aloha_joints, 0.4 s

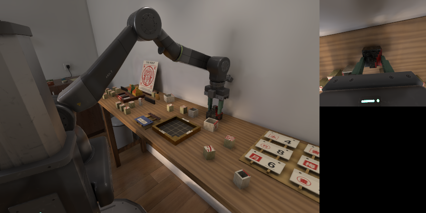R joints 84 59 50 0 70 -6, 68 -672 53, 0 -1 -100, -98 -22 0, 48. Torso joints 403. Base. Camera -484 -179 396, 86 -31 -41, -36 -93 -6
[1.461, 1.036, 0.881, -0.004, 1.217, -0.110, 0.43, 0.403, 0.000, 0.000, 0.000]

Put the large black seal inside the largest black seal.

[1.461, 1.034, 0.879, -0.003, 1.230, -0.111, 0.61, 0.403, 0.000, 0.000, 0.000]
